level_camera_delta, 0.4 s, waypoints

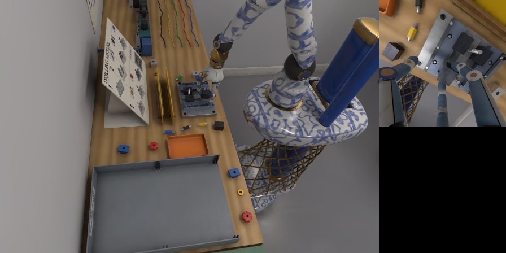R 141 834 831, -12 99 -10, -17 8 98, 64, tips 0 -61 147, 26 14 153, -26 13 153. Base. Camera 910, 6 79 61, 100 -7 0

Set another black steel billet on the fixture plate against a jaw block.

R501505499501498501485t500500500i492498498m509498498
